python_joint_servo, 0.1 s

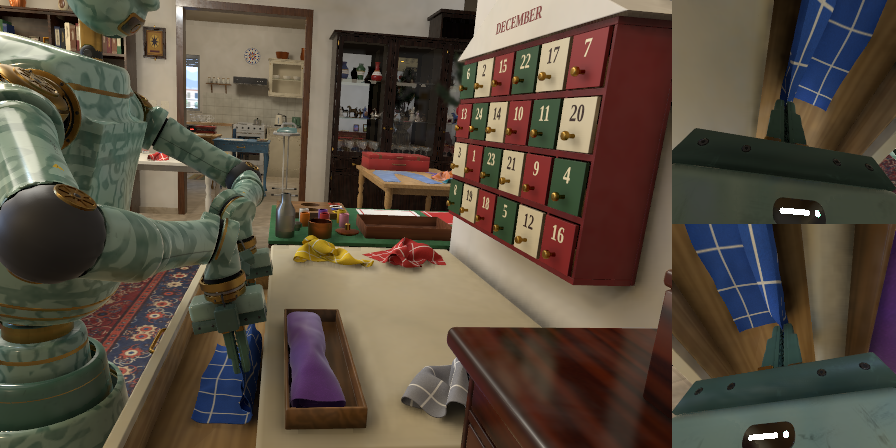R joints 69 60 -88 128 73 -90 10, 432 -243 723, 21 -1 -98, 98 0 21, 3. L joints 76 11 -95 105 82 -107 39, 439 -17 722, 21 -1 -98, -98 1 -21, 3. Torso joints 224. Base. Camera 481 -964 1118, 12 97 -21, 99 -11 6
right.servo_j([1.203, 1.044, -1.527, 2.225, 1.274, -1.570, 0.167])
right.gripper.move(0.003)
left.servo_j([1.327, 0.196, -1.651, 1.826, 1.437, -1.865, 0.681])
left.gripper.move(0.003)
torso.move(0.224)
base.move(0.000, 0.000, 0.000)

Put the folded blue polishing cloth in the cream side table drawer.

right.servo_j([1.185, 1.059, -1.534, 2.258, 1.241, -1.570, 0.191])
right.gripper.move(0.006)
left.servo_j([1.305, 0.197, -1.649, 1.849, 1.420, -1.891, 0.709])
left.gripper.move(0.005)
